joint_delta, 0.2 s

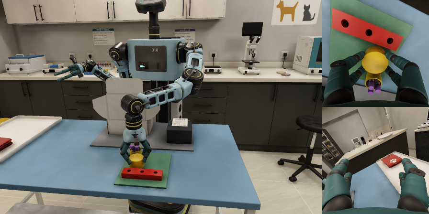R joints -21 -5 82 138 -83 73 -116, 292 -479 300, 100 0 -7, -3 -92 -38, 112, tips 19 -66 131, 19 66 131, -19 66 131, -19 -66 131. L joints 67 18 -72 54 66 -85 158, 589 151 52, 0 0 -100, 57 -82 0, 39, tips 20 27 130, 19 -29 131, -19 -29 131, -19 28 130. Torso joints 740. Base. Camera 1207 529 514, -87 -37 -33, -39 92 -2

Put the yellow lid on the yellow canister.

L529524515559514446481485t499474490i500542479m500542478r500460480 B500500500
